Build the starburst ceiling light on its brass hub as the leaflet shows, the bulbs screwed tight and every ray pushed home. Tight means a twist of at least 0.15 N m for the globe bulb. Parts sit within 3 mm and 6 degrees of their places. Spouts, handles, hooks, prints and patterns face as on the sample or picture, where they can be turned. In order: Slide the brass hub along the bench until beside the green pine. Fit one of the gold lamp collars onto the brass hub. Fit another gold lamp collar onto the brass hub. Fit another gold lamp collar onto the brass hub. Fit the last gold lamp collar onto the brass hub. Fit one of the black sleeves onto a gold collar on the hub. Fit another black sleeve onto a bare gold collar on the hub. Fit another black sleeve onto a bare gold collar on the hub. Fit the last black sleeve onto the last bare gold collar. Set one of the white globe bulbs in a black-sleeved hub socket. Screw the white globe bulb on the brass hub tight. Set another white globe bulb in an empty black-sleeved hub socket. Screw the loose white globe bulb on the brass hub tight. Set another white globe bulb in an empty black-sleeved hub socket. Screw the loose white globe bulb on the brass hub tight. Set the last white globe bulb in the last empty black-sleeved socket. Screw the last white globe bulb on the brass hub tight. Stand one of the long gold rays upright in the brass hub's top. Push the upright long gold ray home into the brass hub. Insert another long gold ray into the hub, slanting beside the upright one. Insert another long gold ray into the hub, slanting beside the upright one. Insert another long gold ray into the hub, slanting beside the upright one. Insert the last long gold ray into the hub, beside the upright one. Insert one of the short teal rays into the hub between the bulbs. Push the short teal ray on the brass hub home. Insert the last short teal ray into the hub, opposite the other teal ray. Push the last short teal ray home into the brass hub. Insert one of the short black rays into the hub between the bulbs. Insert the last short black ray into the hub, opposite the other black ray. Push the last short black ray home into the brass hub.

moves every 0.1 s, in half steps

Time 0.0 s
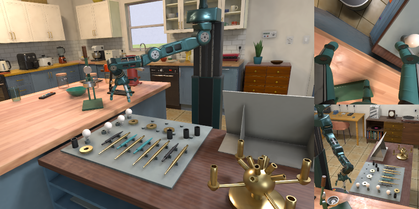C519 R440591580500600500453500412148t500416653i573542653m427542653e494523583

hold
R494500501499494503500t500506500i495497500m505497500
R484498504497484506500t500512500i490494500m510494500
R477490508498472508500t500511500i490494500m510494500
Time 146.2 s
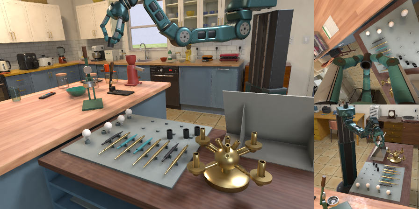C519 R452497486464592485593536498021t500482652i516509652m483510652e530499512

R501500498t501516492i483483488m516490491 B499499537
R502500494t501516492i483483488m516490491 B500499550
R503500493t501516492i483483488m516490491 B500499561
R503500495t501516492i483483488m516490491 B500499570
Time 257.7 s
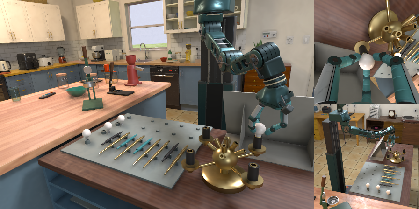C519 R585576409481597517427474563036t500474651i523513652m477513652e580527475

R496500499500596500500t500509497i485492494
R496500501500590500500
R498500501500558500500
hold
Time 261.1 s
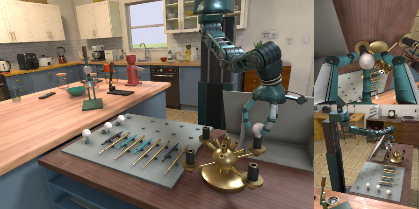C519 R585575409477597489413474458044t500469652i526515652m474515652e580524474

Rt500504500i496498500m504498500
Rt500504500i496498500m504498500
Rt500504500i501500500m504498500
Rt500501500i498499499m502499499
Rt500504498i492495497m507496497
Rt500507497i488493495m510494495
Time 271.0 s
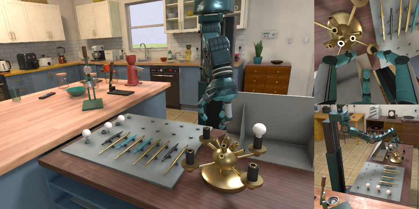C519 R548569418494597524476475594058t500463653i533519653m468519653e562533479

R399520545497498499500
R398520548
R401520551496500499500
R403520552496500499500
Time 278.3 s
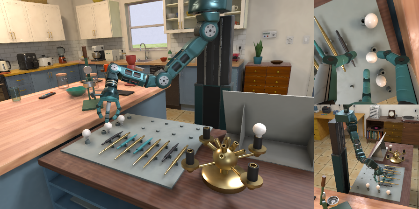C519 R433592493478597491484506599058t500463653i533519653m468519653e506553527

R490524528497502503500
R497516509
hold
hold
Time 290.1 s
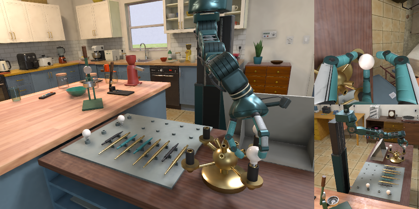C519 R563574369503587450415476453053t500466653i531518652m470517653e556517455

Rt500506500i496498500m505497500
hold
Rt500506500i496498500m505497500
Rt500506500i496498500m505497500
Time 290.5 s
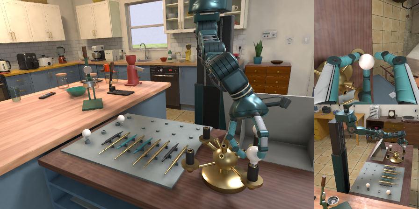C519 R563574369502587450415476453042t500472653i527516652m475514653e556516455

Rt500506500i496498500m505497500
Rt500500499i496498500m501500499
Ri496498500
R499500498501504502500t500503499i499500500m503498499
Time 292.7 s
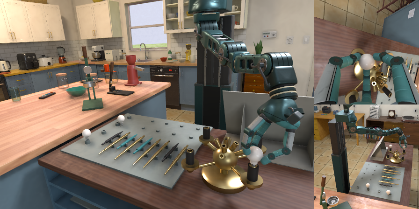C519 R563574369452587487437475573038t500473653i524514652m476514653e574517455

Rt500499500i501500500m499500500
Rt500499500
Rt500498500i502501500m499501500
R500500500t500498500i502501500m498501500
R500498500500496500500t500494500i504502500m496502500
R501498502506468504500t500493499i506503500m494503499
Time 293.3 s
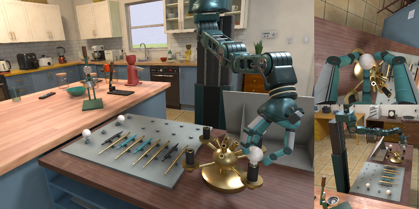C519 R563574369452586486434475571046t500468653i527516652m473515653e574518455

R499502504509434510500t500495499i504502500
R497502505510412511500
R496502506511398513500
R495500504507390516500
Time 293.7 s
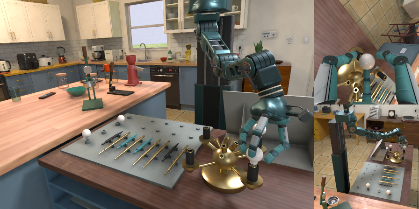C519 R563574369461584462408463514054t500465652i530517652m469518652e569528459

R495500504504386520500t500501500
R495500504500384519500
R492500502497384518500
R492500501493390517500
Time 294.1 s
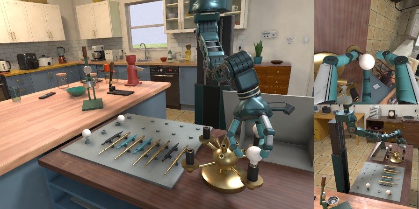C519 R563574370487580442427452451053t500465652i530517652m469518652e562530459

R494500500492400513500
R494500500490408509500
R496498499494436506500
R500500500497472503500
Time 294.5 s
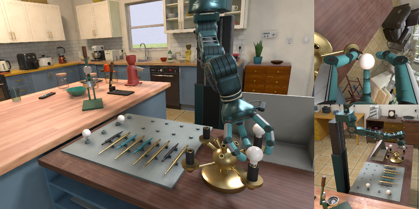C519 R562574369521577439475444421053t500466652i530517652m469518652e556520456

hold
R503500501500500500500
hold
Rt500501500i499500500
Rt500505500i496498500m504498500
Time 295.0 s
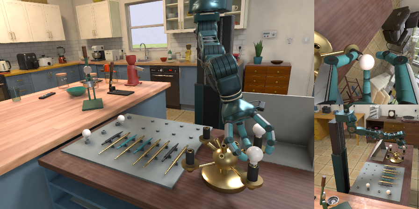C519 R563574370521576439475444421052t500466652i530517652m469518652e556519456

hold
Rt500505500i496498500
Rt500505500i496498500m504498500
Rt500505500i496498500
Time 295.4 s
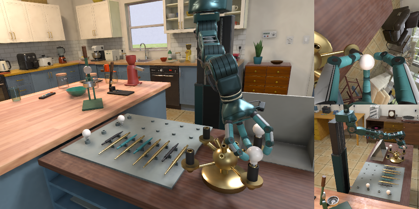C519 R563574370521577439475444421041t500473652i525514652m474515652e556519456

Rt500505500i496498500m503498500
Rt500499500i496498500m504498500
Rt500503499i496498499m503498499
R501500497500520500500t500508497i491495496m508495497
R504500499500546500500t500513495i487492493m513492494
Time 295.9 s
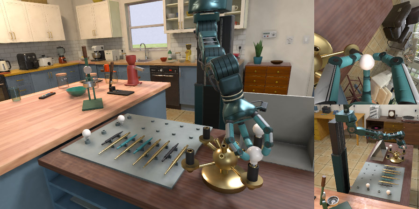C519 R563574369515577438468444423037t500474653i523513652m476514652e556521457

R506500500498562501500
R506500500498576501500
R508500499500586500500i488493495
R508500498500592500500
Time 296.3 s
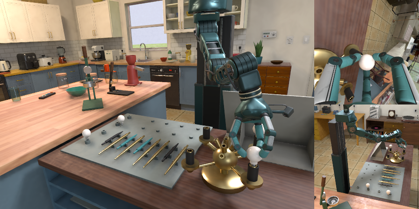C519 R563574369479577439432444453036t500475652i522513652m476514652e564533461

R507500496500592500500
R505498496499584498500
R505500496499572498500
R503500497498562501500
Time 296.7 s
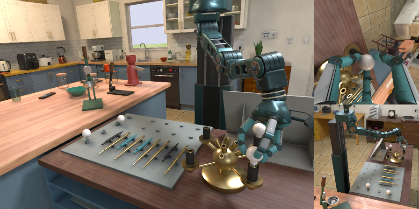C519 R563574369449577461417444498036t500475652i522513652m476514652e572526458

R502498499498538501500
hold
hold
hold
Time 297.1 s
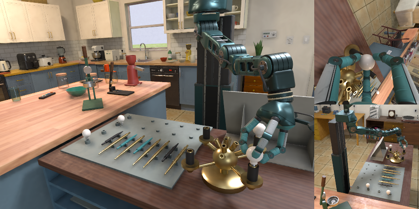C519 R564574369445576466418444508036t500475652i522513652m476514652e575520456

hold
Rt500508497i491494496m509494496
Rt500503499i497498499m503498499
Rt500499500i501500500m499500500
Rt500499500i501501500m499501500
Rt500498500i501501500m499501500
R500500500501498497500t500498500i502501500m498501500
R496500501499482490500t500494500i505503500m495503500
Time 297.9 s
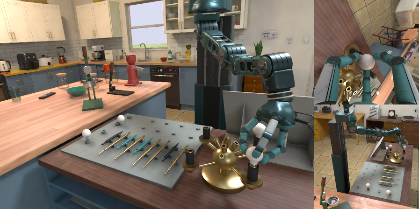C519 R564574369446577466417444507041t500471653i525514652m474515652e575520456

R493498504498464480500t500494500i505503500
R492500507496456476500
R491496505498456473500
R492500502500456475500
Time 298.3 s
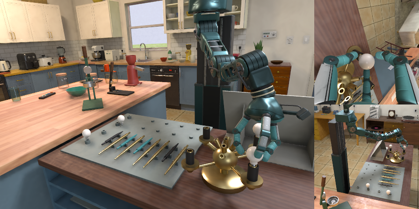C519 R563574370470583452411458483052t500466653i530517653m470517652e566530459

R494500500503456476500
R496500499505458477500
R496498499504464480500
R496498501503480489500
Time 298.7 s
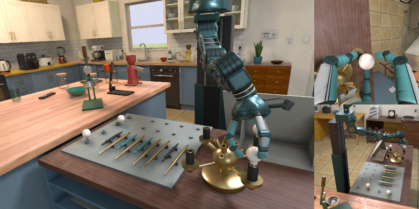C519 R563574369499586449414473456053t500466653i530517653m470518652e557520456

hold
hold
hold
Rt500505500i496498500m503498500
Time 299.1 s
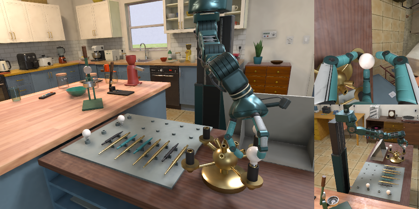C519 R563574370502587450415475453053t500466653i530517653m470518652e556518456

Rm504498500
Rt500505500i496497500m504498500
R500500500t500505500i496497500m504498500
Rt500505500i496497500m504498500
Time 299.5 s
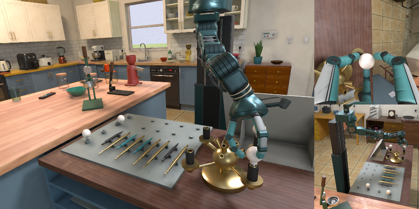C519 R563574370502587450415475454042t500472653i525514653m474515652e556518456

Rt500501500i496497500m504498500
Ri500500499m504498501
R499500498500504500500t500503499i497498499m502499500
R502500499500526500500t500509497i492495497m506496497
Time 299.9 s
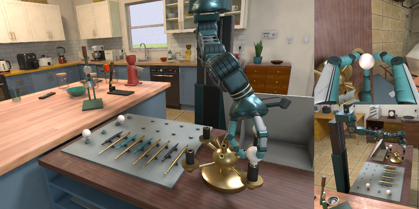C519 R563574369501587450415475454039t500472653i524514653m477513653e556518456

R504500499500550500500t500511497i489493496m509495496
R506500500500564500500t500511496m509495495
R506500500500578500500t500509497m508495496
R506500498498588501500
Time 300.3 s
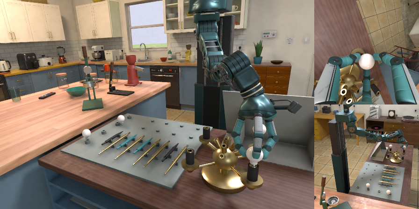C519 R563574369480587455403475495036t500474653i523513652m477513652e562530460

R506500498498592501500
R505500496500590500500t500510496i489493495m510494496
R505500496500576500500m509495496
R504500499498562501500t500511496i488493495m510494496
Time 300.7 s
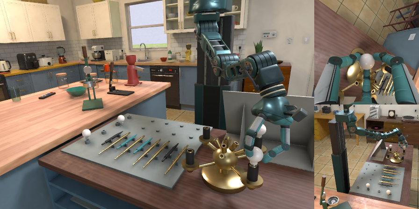C519 R563574369457587475419474553036t500474653i523513652m477513652e571527458

R503500497498554501500t500512496i487492495m512493495
R502500499500540500500t500512495i486491494m512492494
Ri486491494
Rt500511496i488492495m511493496
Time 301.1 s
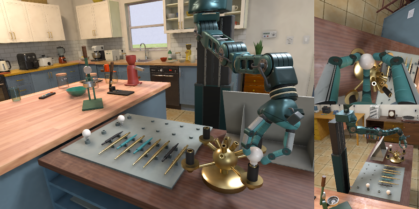C519 R563574369451586488437475573036t500474652i523513652m477513652e575517455

Rt500512496i486491494m512493495
Rt500508497i491494496m507495497
Rt500504499i496497499m504498499
Rt500500499i500500501m500500499
Rt500499500i501500500m499500500
Rt500499500i501501500m499501500
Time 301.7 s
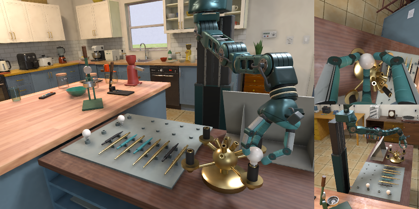C519 R564574369451586487437475573039t500472653i525514653m476514652e575518455

R500500500t500499500i501501499m498501500
Rt500497500i502501500m497502500
R500498500500484500500t500493499i505503499m495503500
R499498503500460500500
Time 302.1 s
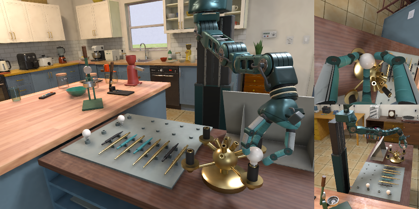C519 R564574369452586486434475571046t500468653i527516653m473515652e574519456

R497500503500444500500t500497500i503502500
R495500504500432500500m498501500
R493500504502420499500
R495500504502410499500
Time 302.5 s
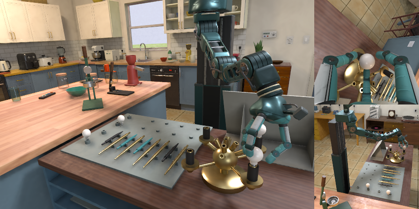C519 R563574369464586465409474531053t500465653i530518653m470517652e568531460

R494500502499406498500
R494500502499414498500
R494500500500428500500
R495498497502438499500
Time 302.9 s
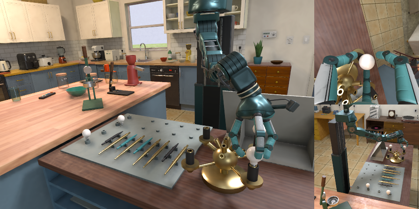C519 R563574369488586451406475478053t500465653i530518653m470517652e559527458

R498498501502454499500
R501498502500476500500
hold
hold
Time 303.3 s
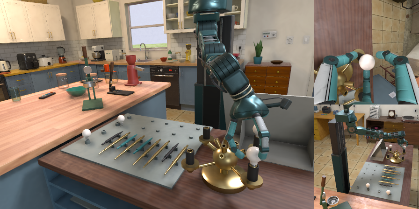C519 R563574369502587450415475453053t500465653i530518653m470517652e556518455

hold
Rt500505500i495497500m504498500
hold
Rt500505500i495497500m504498500
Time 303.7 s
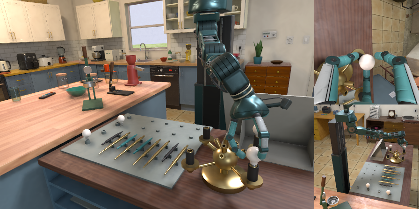C519 R563574369502587450415475454045t500470653i526515653m473516652e556518455

Rt500505500i495497500m504498500
Rt500505500i495497500m504498500
Rt500505500i495497500m504498500
Rt500501500i498499499m501500500
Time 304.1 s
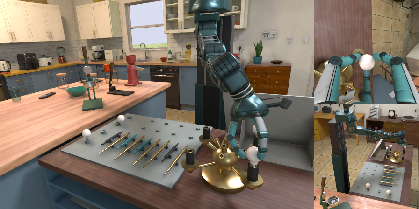C519 R563574369502587450415475454038t500474653i523513653m475514653e556518455

R500500500500506500500t500505498i493496497m506497498
R499500498500526500500t500509496i488493494m512493495
R502500499500548500500t500510496i487493494
R504500499500562500500t500507497i490494496m510495496
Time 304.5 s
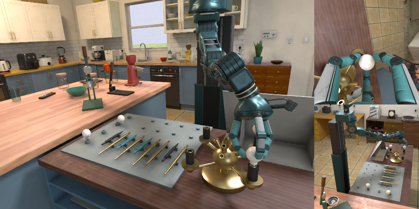C519 R563574369490587451407475475036t500475652i522513652m476514652e558525458

R504500499500574500500t500507497
R505500496500586500500
R505500496500592500500t500508497i489494496m510494496
R505498496498590501500t500509497i488493495m511494496
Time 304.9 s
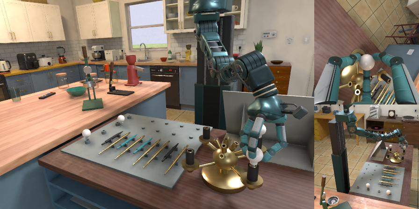C519 R563574369463587466409475534036t500475652i522513652m476514652e567530460

R503498497498572501500m512493495
R501498497498554501500t500510496i486492494m513492494
R501498497500544500500t500510496
R501498497500540500500
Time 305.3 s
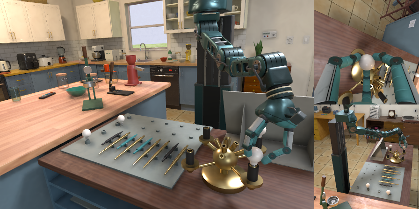C519 R563574369453587483430475566036t500475652i522513652m476514652e573523457

R499498498500532500500
hold
hold
hold
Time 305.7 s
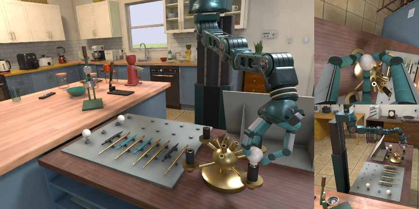C519 R563574369451587488437475573036t500475652i522513652m476514652e574513454

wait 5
Rt500505498i493496497m507496497
Rt500501500i499500500m501500500
Rt500499500i501500500m499500500
Rt500499500i501501500m499501500
Rt500498500i502501500m499501500
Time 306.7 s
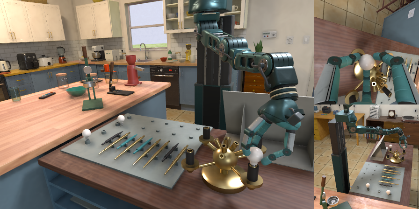C519 R563574368451587488437475573040t500473653i524514653m474515652e574513454

R498498501500498500500t500497500i502501500m498501500
R499498503500482500500t500493500i506503500m495503500
R499500504500466500500
R498502507500458500500
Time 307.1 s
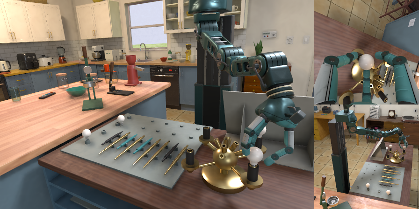C519 R563574369454586480426475562052t500466653i529517653m469518653e573522456

R497500505499454498500m500500499
R496502506500440500500m501500500
R496502506500422500500
R493500504502410499500
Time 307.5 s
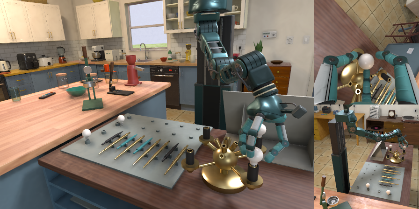C519 R563574369469586461405475520053t500466653i530517653m470517652e567532460

R492500502502408499500
R494500502500418500500
R496500499500430500500
R496498499500438500500
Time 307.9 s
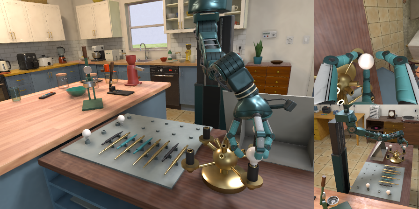C519 R563574369495586450410475466053t500466653i530517653m470517652e558526458

R498498501500458500500
R501498502502482499500
R501500502
hold
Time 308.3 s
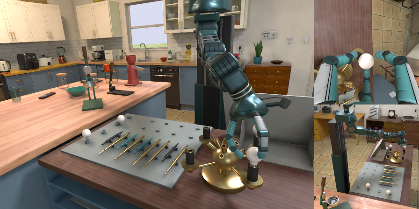C519 R563574369502587450415475454053t500466653i530517653m470517652e556517455

hold
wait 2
R500502500
hold
hold
